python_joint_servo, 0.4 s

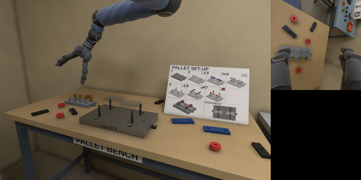R joints 82 42 -89 99 -61 18 66, 755 -60 1079, -13 56 -82, 15 83 54, 152, tips 0 -92 177, 15 90 178, -15 90 178. Torso joints 870. Base. Camera -187 -543 1239, 96 10 -26, 10 -99 1
arm.servo_j([1.433, 0.727, -1.559, 1.730, -1.071, 0.313, 1.155])
arm.gripper.move(0.152)
arm.move_thumb(0.000, -0.092, 0.177)
arm.move_index(0.015, 0.090, 0.178)
arm.move_middle(-0.015, 0.090, 0.178)
torso.move(0.870)
base.move(0.000, 0.000, 0.000)

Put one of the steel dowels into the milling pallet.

arm.servo_j([1.540, 0.634, -1.686, 1.716, -1.081, 0.304, 1.179])
torso.move(0.873)
